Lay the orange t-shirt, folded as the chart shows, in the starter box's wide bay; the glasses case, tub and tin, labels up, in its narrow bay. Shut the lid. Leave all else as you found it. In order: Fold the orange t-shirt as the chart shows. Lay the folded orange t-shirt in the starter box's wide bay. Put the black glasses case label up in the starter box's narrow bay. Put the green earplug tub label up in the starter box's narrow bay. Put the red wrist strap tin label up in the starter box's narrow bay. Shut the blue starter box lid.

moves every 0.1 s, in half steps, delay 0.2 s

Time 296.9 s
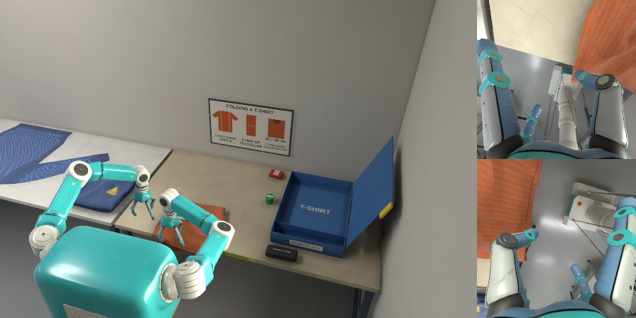C535 R419826563493600494425491434075t500456623i596500608m500544623r406500611e480784523 L380826605493599493575510566075t500544623i596500609m500456623r404500608e331742569

R501498497 L502496499 B503499464
B503498456
R502498499 L502498499 B504496449
R502498499 B505494442
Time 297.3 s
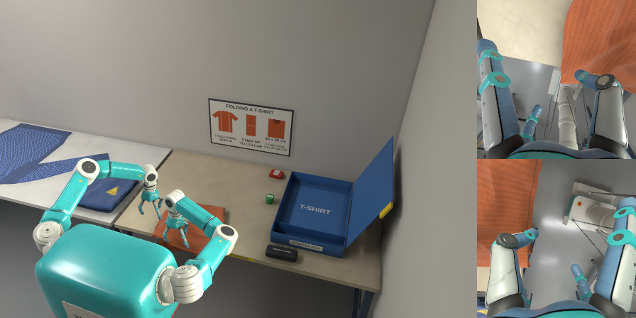C535 R427826561492600495420491441075t500456623i596500608m500544623r406500611e483784518 L392826607492600494580510559075t500544623i596500609m500456623r404500608e338742574

L504498498 B505492438
B505490435
B506487434
B507484432
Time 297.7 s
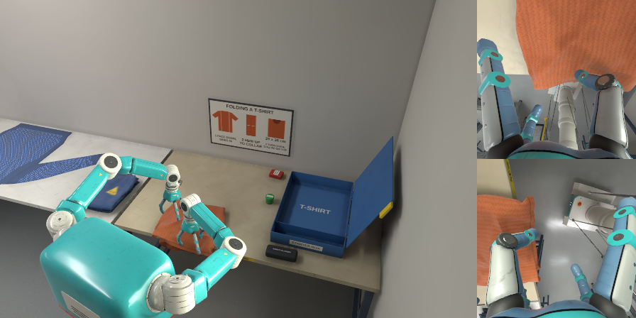C535 R447826554491600496409491460075t500456623i596500608m500544623r406500611e492784497 L423826606491599496591510540075t500544623i596500609m500456623r404500608e365742586

R502498499 B507481431
B508478432
B509475435
B510473443
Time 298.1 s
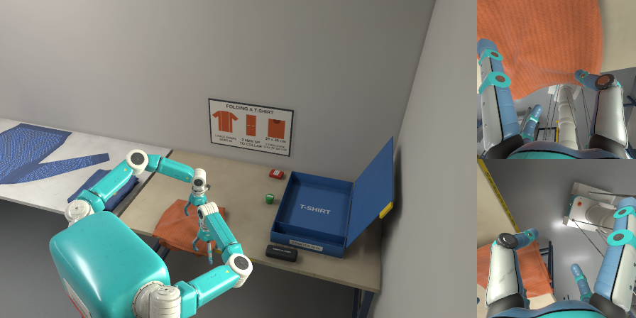C535 R466826540491600499402491484075t500456623i596500608m500544623r406500611e496784474 L455826597490599498598510516075t500544623i596500609m500456623r404500608e395742592

B510470453
B509468461
B508465468
B507463476
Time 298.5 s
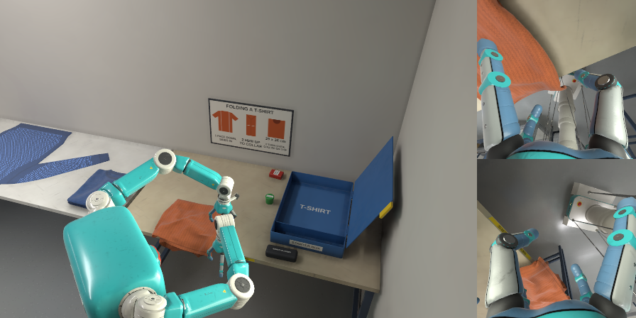C535 R481826526491600501401491506075t500456623i596500608m500544623r406500611e496784455 L483826583490599500599510495075t500544623i596500609m500456623r404500608e423742591

B505461484
L497498501 B504460493
B503459496
R496496498 B502458505
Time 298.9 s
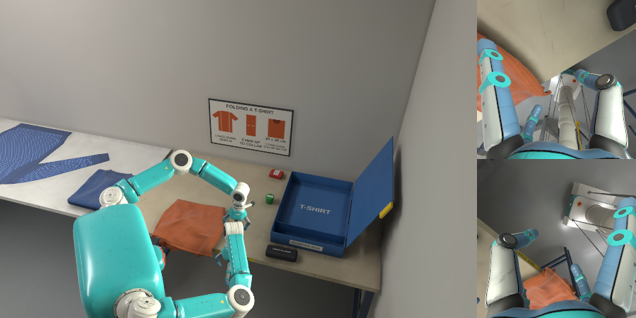C535 R488826519491600502402491516075t500456623i596500608m500544623r406500611e495784446 L496826576490599501598510484075t500544623i596500609m500456623r404500608e437742590

B504457508
R497498501 B512458507
L500498500 B523457515
B533458519
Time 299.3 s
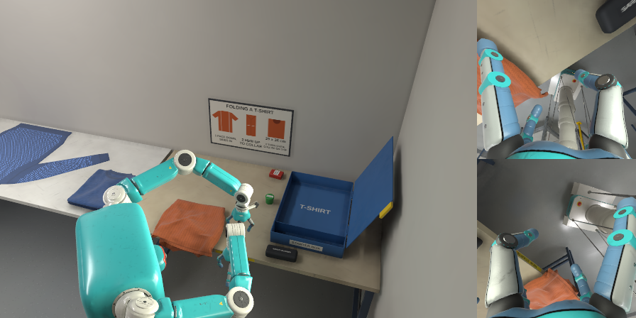C535 R491826517491600502402491518075t500456623i596500608m500544623r406500611e497784445 L501825574490600502598510482075t500544623i596500609m500456623r404500608e442742590

B542459521
B550460522
R500498500 B556461522
B561462522
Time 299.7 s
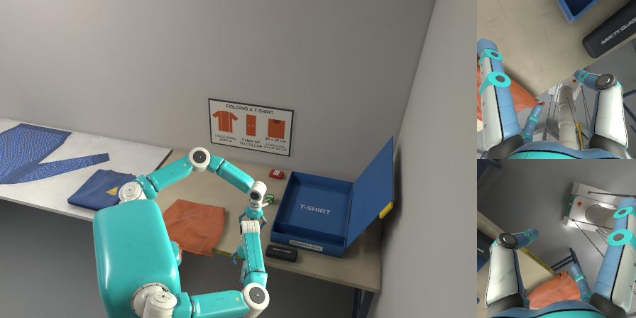C535 R506826522491600502402491519075t500456623i596500608m500544623r406500611e509784449 L516826579490600502598510481075t500544623i596500609m500456623r404500608e455742594

B565463523
B566464523
B565465523
B562466523
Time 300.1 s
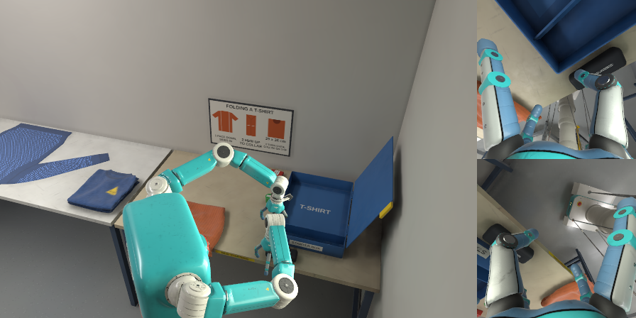C535 R536826533491600502402491519075t500456623i596500608m500544623r406500611e540784461 L545826590490599502598510481075t500544623i596500609m500456623r404500608e486742606

B558467523
B552468523
B544469523
B535469523
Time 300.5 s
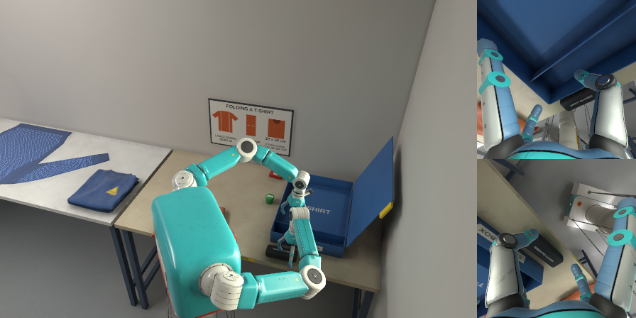C535 R559826542491600502402490519075t500456623i596500608m500544623r406500611e564784469 L569826599490599502598510481075t500544623i596500609m500456623r404500608e510742615

B524469524
B514469524
B506469526
B502470530
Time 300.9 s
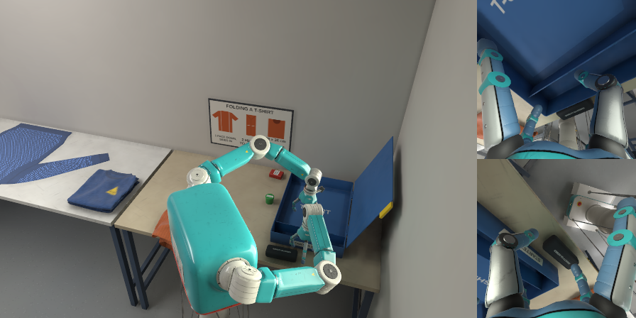C535 R569826546491600502402490519075t500456623i596500608m500544623r406500611e574784473 L579826602490599502598510481075t500544623i596500609m500456623r404500608e520742619

R495496502 B501471522
L499498497 B503472521
B504473532
B505473546
